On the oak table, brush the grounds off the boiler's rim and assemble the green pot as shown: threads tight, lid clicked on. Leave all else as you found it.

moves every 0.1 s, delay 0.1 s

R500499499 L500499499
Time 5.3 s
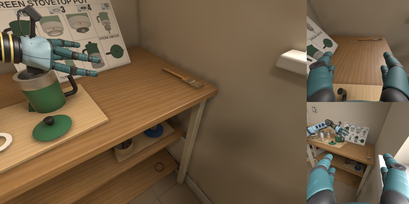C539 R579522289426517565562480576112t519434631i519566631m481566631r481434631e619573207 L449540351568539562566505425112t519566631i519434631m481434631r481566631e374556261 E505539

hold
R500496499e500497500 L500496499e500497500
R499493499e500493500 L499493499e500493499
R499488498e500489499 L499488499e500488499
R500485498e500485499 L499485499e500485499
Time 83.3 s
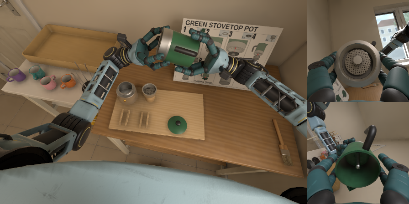C563 R522584339405473513530410532091t519446631i519554631m481554631r481447631e605584263 L507581342584451476482517403081t519548631i519451632m481451631r481548632e436607282 E508562

Rt500504500i500496500m500496500r500505500
Rt500504500i500496500m500496500r500505500
Rt500504500i500496500m500496500r500505500
Rt500504500i500496500m500496500r500505499
Rt500504500i500496500m500496500r500499500
Rt500499500i500496500m500501500r500499500
Rt500511500i500482500m500482500r500520500
Rt500525498i500464495m500463495r500539494
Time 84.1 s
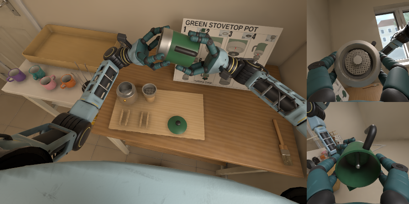C563 R522584340405473514530410532077t519453631i519546631m481547631r481453631e605585263 L507581342584451476482517403081t519548631i519451632m481451631r481548632e436607282 E508562

Rt500535494i500450487m500449487r500552485
Rm500450486
Ri500450486
hold
R500499498
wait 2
Lt500483500i500526499m500527498r500473498
Lt500499500i500499500m500499500r500500499
L498500499t500502500i500498500m500498500r500502500
Lt500504500i500496500m500496500r500504500
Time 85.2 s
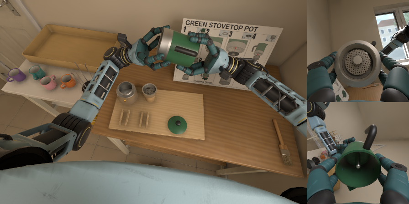C563 R523584340405473514530410532073t519456631i519545631m481545631r481456631e605584263 L507581342584451476482517403086t519550631i519448631m481449631r481550631e436607282 E508562

Lt500511500i500491500m500490500r500510500
Lt500513500i500488500m500489500r500512500
L500499498t500508500i500493500m500493500r500508500
Lt500501500i500498500
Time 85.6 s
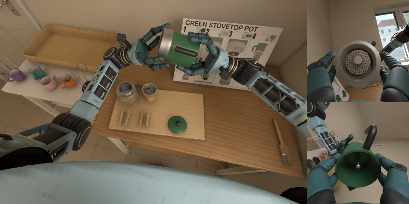C563 R523584339405473514530410532073t519456631i519545631m481545631r481456631e605584263 L506581342584451476482517403109t519563631i519438631m481439631r481561631e436607282 E508562

hold
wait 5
L495498499
L489497500
L480494501
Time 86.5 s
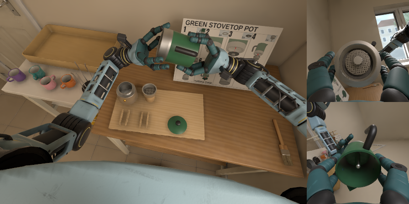C563 R523584339405473514530410532073t519456631i519545631m481545631r481456631e605584263 L506580342584451476482517403106t519561631i519439632m481439631r481561631e435607282 E508562

L473492503500500501500
L467490503501499505500
L465489503501499510500t500494501i500504500m500504500r500495500
L468489503499499516500t500494501
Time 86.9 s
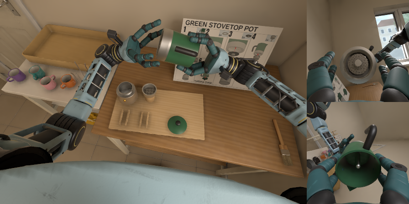C563 R523584339405473514530410532073t519456631i519545631m481545631r481456631e605584263 L498578343585453476482517403106t519561631i519439632m481439631r481561631e431606282 E508562

R499499498501501500500 L474490502495500519500t500495500m500504500
R499499498507502499500 L482493501488503520500t500496500i500503500m500504500r500496500
R499499498515504498500 L488495500481505518500t500497500i500503500m500504500r500496500e472485506
R500499499528507496500 L493496500476505516500t500496500i500503500m500504500r500496500
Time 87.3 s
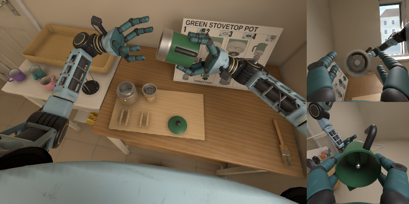C563 R523584339405473514530408527073t519456631i519545631m481545631r481456631e605585262 L488575345594473478478503402094t519554631i519444632m481444632r481555631e417602283 E508562

R500499499539511495500i501451486m501450486r501550485 L495497500473505515500t500496500i500503500m500504500r500496500
R500499499550514493500i501451486m501451486r501550485 L497498499472505514500t500496500i500503500m500504500r500496500
R500498498557516492500i501451486m501451486r501550485 L500498498472504514500t500496500i500503500m500504500r500496500
R500498498560517491500i501451486m501451486r501550485 L502498497472503513500t500496500i500503500m500504500r500496500
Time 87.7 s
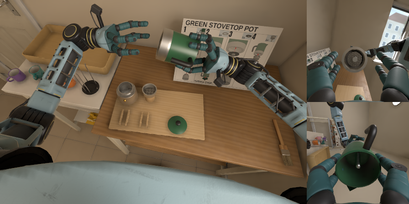C563 R523584339404474513523406476073t520456631i519545631m481545631r481456631e603588261 L487575345596484479475467409086t519549631i519447632m481449631r481551631e411598285 E508562

R500499498561517491500i501451486m501451486r501550485 L504499497471502513500t500496500i500503500m500504500r500496500
R499499498561517491500i501451486m501451486r501550485 L504500497471502513500t500496500i500503500m500504500r500496500
R499499498561517491500i502451486m502451486r501550485 L505500498471501513500t500496500i500503500m500504500r500496500
R499499499561517492500i502451486m502451486r502550485 L505500498471501513500t500496500i500503500m500504500r500496500
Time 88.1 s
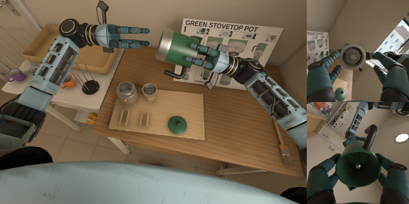C563 R523584339404474513505440420073t520456631i519545631m481545631r481456631e601592260 L488575345598491480479437425079t519545631i519450632m481452631r481547631e407595285 E508562

R500499499562517492500i502451486m502451486r502550485 L505500498471500513500t500496500i500503500m500504500r500496500
R500498498562517492500i502451486m502451486r502550485 L504500497471499513500t500496500i500503500m500504500r500495500
R500499498561518491500i502451486m502451486r502549485 L505500497471498513500t500496500i500504500m500504500
R500498498561518491500i502451486m502451486r502549485 L505500497471498513500t500496500m500504500r500495500
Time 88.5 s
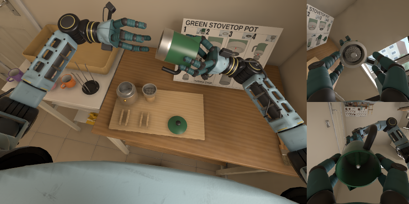C563 R523584339404474514480522405073t520456631i519545631m481545631r481456631e595599257 L490576345598501482493410457070t519540631i519453632m481457631r481542631e403590287 E508562

R500499498561517491500i502450486m502450486r502549485 L505499497471497513500t500495500i500504500m500504500r500495500
R500499499561517491500i502450486m502450486r502549485 L505500498470496513500t500495500i500504500m500504500r500495500e491484507
R499499499561517492500i502450486m502450486r502549485 L505500498470496513500t500495500i500504500m500504500r500495500e491483507
R499499499562517492500i502451486m502450486r502549485 L505500498471495512500t500495500i500504500m500505500r500495500
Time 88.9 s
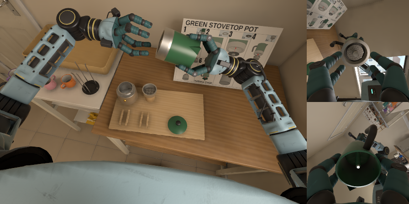C563 R523584339404475515471583452073t520456631i519545631m481545631r481456631e589603256 L492576344598510483509401492060t519534631i519458632m481461631r481537631e400585289 E508562

R499499498562517491500i502451486m502450486r502549485 L505500497471494512500t500495500i500504500m500505500r500495500
R500499498561517491500i502450486m502450486r502549485 L505500497471494512500t500494500i500504500m500505500r500495500
R500498498561517491500i502450486m502450486r502549485 L505500497472493512500t500494500i500504500m500505500r500495500
R500499499561517492500i502450486m502450486r502549485 L505499497473493512500t500494500i500505500m500505500r500495500
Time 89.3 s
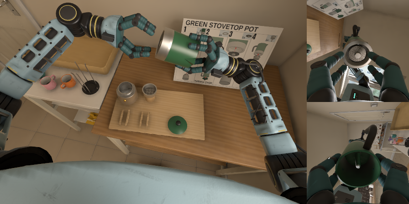C563 R523584339405474515477595519073t520456631i519545631m481545631r481456631e585606255 L494576344597518484521405524051t519529631i519461632m481466631r481532631e398581290 E508562

R500499499561517492500i502450486m502450486r502549485 L504499498476493510500t500494500i500505500m500505500r500495500
R500499499558516492500i502450486m502450486r502549485 L503500498481494508500t500494500i500505500m500506500r500494500
R500499498552514493500i502451486m502450486r502549485 L502500498487496506500t500494500i500505500m500506500r500494500
R499499498540511494500i502451486m502450486r502549485 L501499498493498503500t500494500i500505500m500506500r500494500
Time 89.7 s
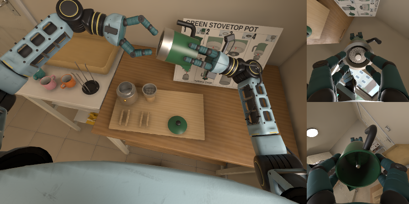C563 R523584339405473515499550586073t520456631i519545631m481545631r481456631e578609255 L495577344596526486529422555037t519520631i519467632m481472632r481525631e396577292 E508562

R500499498528508496500i502451486m502450486r502549485 Lt500494500i500506500m500506500r500494500
R500499499515504498500i502451486m502450486r502549485 Lt500494500i500506500m500506500r500494500
Ri502451486m502450486r502549485 Lt500494500i500506500m500506500r500494500
R500498499i502451486m502450486r502549485 Lt500494500i500506500m500506500r500494500
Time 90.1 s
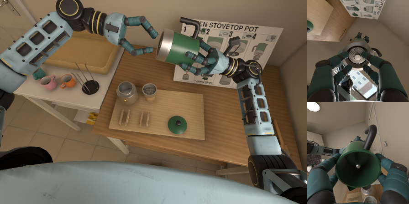C563 R523584339405473515509521597073t520456631i519545631m481545631r481456631e576609255 L495577344595527486530425559025t519514632i519472632m481478632r481519631e396576292 E508562

Ri503451486m503450486r502549485 Lt500494500i500506500m500506500r500494500
Ri503451486m503450486r502549485 Lt500494500i500506500m500506500r500494500
Ri503451486m503450486r503549485 Li500506500m500506500r500494500
Ri503451486m503450486r503549485 Li500506500m500506500r500494500
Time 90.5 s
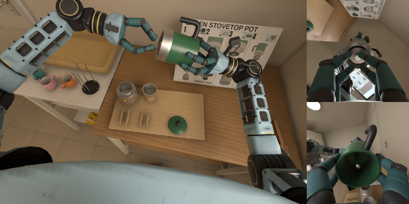C563 R523584339405473515509520598073t520456631i519545631m481545631r481456631e576609255 L495577344595527486530425559011t519506632i519479632m481485632r481513631e396576292 E508562

Rt498532494i503451486m503451486r503549485 L501499498i500506500m500506500r500494500
R501498498i503451486m503451486r503549485 L502499498i500506500m500506500r500495500
Ri503451486m503450486r503549485 Li500506500m500506500
Ri503451486m503451486r503549485 Li500506499
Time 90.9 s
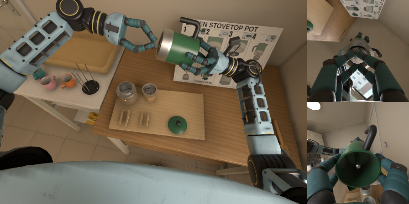C563 R523584339405473515509520598073t519456631i519545631m481546631r481456631e576609255 L496577344595527486530425559001t519504632i519487632m481492632r481506632e397576292 E508562

Ri503451486m503451486r503549485 Li500506499
Ri503451486m503451486r503549485 Li500506500m500503499
Ri503451486m503451486r503549485 Li500506500
Ri503451486m503451486r503549485 Lt500498499i500503499m500505498r500494498
Ri503451486m503451486r503549485 Li500501498m500504498r500495498
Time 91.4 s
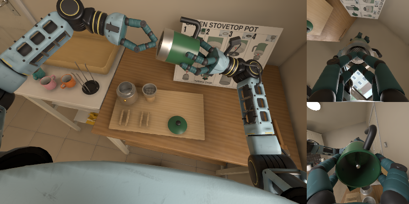C563 R523584339405473515509520598073t519456631i519545631m481546631r481456631e576609255 L496577344595527486530425559000t519505632i519492632m481493632r481507632e397576292 E508562

Ri503451486m503451486r503549485 Lr500496498
Ri503451486m503451486r503549485 Li500502499m500505498r500495498
Ri503451486m503451486r503549485 Lt500497498i500504498m500506497r500494497
Ri503451486m503451486r503549485
Ri503451486m503451486r503549485 Li500505498m500507497
Ri503451486m503451486r503549485 Lt500497499i500506498m500508497r500493497
Ri503451486m503451486r503549485 Lm500507497
Ri503451486m503451486r503549485 L502500498i500505498r500494497
Ri503451486m503451486r503549485 L504500497m500506497
Ri503451486m503451486r503549485 L507501496500499501500
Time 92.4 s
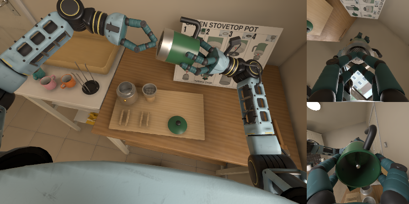C563 R523584339405473515509520598073t519456631i519545631m481546631r481456631e576609255 L496577344595527486530425559000t519504631i519492631m481494632r481506632e397576292 E508562

Ri503451486m503451486r503549485 L510501496
Ri503451486m503451486r503549485 L512502495501499501500
Ri503451486m503451486r503549485 L513502495501499501500
Ri503451486m503451486r503549485 L513502495501498501500i500504498r500495497
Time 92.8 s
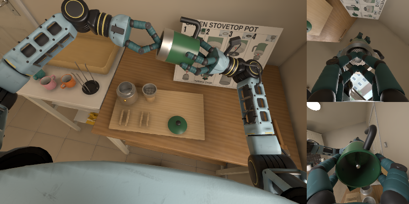C563 R523584339405473515509520598073t519456631i519545631m481546631r481456631e576609255 L500578343595528487530425559000t519504631i519492631m481494632r481506631e397577293 E508562

Ri503451486m503451486r503549485 L512501495m500505497
Ri503451486m503451486r503549485 L509501496t500498498
R499499499499500501500i503451486m503451486r503549485 L507501496502500500500
R498499499493498501500i503451486m503451486r503549485 L506501497507501500500t500492496i500513494m500514493r500486493
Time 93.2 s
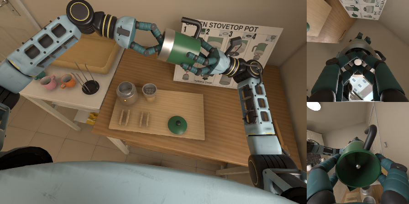C563 R524584339405473514509520598073t519456631i519545631m481546631r481456631e576609255 L503578342595529488530425559000t519504631i519491631m481494631r481506631e398577294 E508562

R497498499485496502500i503451486m503451486r503549485 L505501497515504499500t500482489i500528482m500529481r500471481
R496498499471492504500i503451486m503451486r503549485 L504500497527508497500t500473481i500539469m500540467r500460467
R496498499459488505500i503451486m503451486r503549485 L503500497538512495500
R496497498447484506500i503451486m503451486r503549485 L504500497548514494500
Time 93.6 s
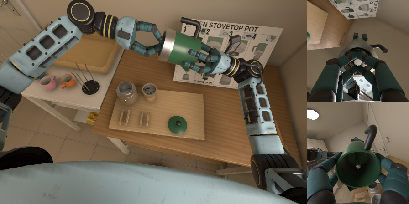C563 R524584339405473514499548588073t519456631i519545631m481546631r481456631e579608255 L503578342595529489531411533000t519502629i519493630m481495630r481505630e399579293 E508562

R497498498441482507500i503451486m503451486r503549485 L504501497554516493500
R497498498438482508500i503451486m503451486r503549485 L504500497557517493500t500475483r500461468e508510499
R496498499437481508500i503451486m503451486r503549485 L504501497558518493500t500478485i500534474m500535472r500465473e508509500
R496498499437481508500i503451486m503451486r503549485 L504501497559518493500t500484490i500527482m500528481r500472481
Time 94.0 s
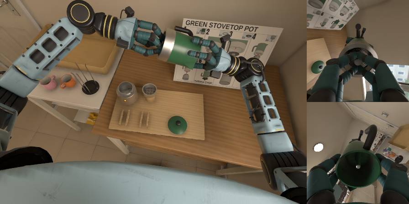C563 R524584339404475512481590540073t519456631i519545631m481546631r481456631e583606256 L503578342595529489525407473000t519502629i519493630m481495630r481505630e401582293 E508562

R496498499437481507500i503451486m503451486r503549485 L504501498559518493500t500490494i500518489m500520488r500480488
R496497499437481508500t499532495i503451486m503450486r503549485 L504500497559518493500t500496497i500509495m500510494r500490494
R496497499437480508500i503451486m503450486r503549485 L504501497558518493500t500502500i500500499m500502499r500498499
R496498499437481508500i503450486m503450486r503548485 L504501497558518493500m500501499r500498499
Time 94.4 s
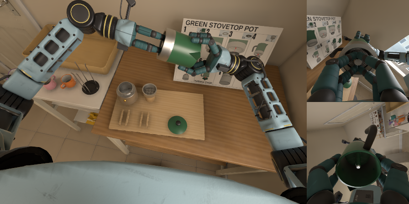C563 R524584339404474510473588461073t519456631i519545631m481546631r481456631e589602258 L503578342595529490507448415000t519504629i519492630m481495630r481505630e403585292 E508562

R497498499437481508500i503450486m503450486r503548485 L504501497558519493500r500499499
R496498499437481508500i503450486m503450486r503548485 L504501498559519493500t500489494i500518490m500519489r500481489
R497498499437481508500i503450486m503450486r503548485 L504501497558518493500t500479487i500531478m500532476r500468476
R496498499437481508500i503450486m503450486r503548485 L503501497558518492500t500475483i500537471m500538469r500462469
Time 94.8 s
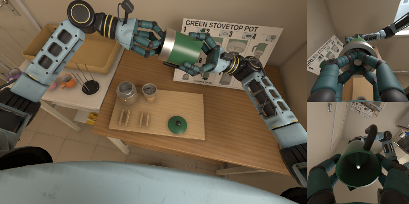C563 R524584339404472508486522403073t519456631i519546631m481546631r481456631e594597260 L503578342595529489482526405000t519503628i519493628m481495629r481505629e407589291 E508562

R497498499437481508500i503450486m503450486r503548485 L503501497558518493500i500536472e509507499
R497498499437481508500i503451486m503450486r503548485 L503501497559519493500t500503503i500498503m500499502r500502502
R497498499437481508500i503451486m503450486r503548485 L503501497559519493500r500501502
R496498499437481508500i503451486m503450486r503548485 L503501497558519493500i500499502m500500502
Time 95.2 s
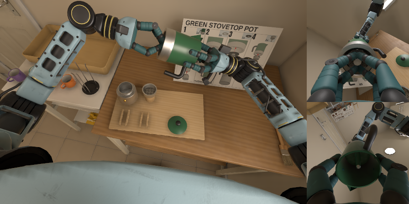C563 R524584340405470508506456411073t519456631i519545631m481546631r481456631e597595261 L503578342595529489471577443000t519504630i519492630m481494630r481506630e408591290 E508562

R496499499437481508500i503451486m503450486r503548485 L504501497558518493500t500500501i500502501r500499501
R496498499436481508500i503451486m503450486r503548485 L504501497558518493500i500503501
R496498499436481508500i503451486m503450486r503548485 L504501496559518493500i500503500m500501500r500498500
R495498499437482508500i503451486m503450486r503548485 L504501496559518493500t500487493i500518490m500519490r500481490
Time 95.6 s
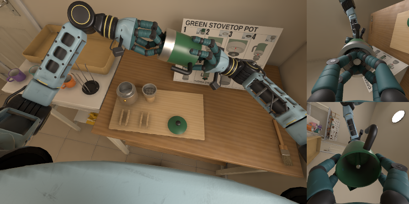C563 R524584339406468510528408471073t519456631i519545631m481546631r481456631e601590262 L503578342595528489473595514000t519505631i519492631m481494631r481507631e411594290 E508562

R495498499437482508500i503451486m503450486r503549485 L504501496558518493500t500477486i500532477m500533477r500467477
R496497499437482508500i503451486m503450486r503549485 L504501496558518494500t500472480i500539468m500539467r500460467e507503501
R496497499437481508500i503451486m503450486r503549485 L504502496558518494500e506502501
R496497499437481508500i503451486m503450486r503549485 L504502496559518494500i500537469r500461468
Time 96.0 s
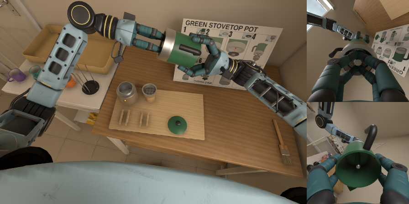C563 R524585339406469513533420549073t519456631i519545631m481546631r481456631e604585263 L503578342595528489490563577000t519503630i519494630m481496630r481505630e414596289 E508562

R496497499438482508500i503451486m503450486r503549485 L503502496558518494500t500474482
R496497499441483507500i503451486m503450486r503549485 L503501496554517494500
R496497499448485506500i503451486m503450486r503549485 L504501496548516495500
R496497500460488505500i503451486m503450486r503549485 L504501497537512496500
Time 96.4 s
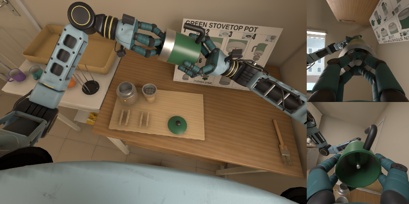C563 R524585339405471514519486597073t519456631i519545631m481546631r481456631e608579265 L503578342595528489513493599000t519503630i519494630m481496630r481505630e416597289 E508562

R496497500472492503500i503451486m503450486r503549485 L503501497526508498500
R495497500485496502500i503450486m503450486r503549485 L500500497514505499500t500477484i500534473m500534472r500465472
Ri503450486m503450486r503549485 L497499497t500483489i500526482m500527481r500472481
R496498499i503451486m503450486r503549485 L492498498t500489493i500518488m500518488r500481488
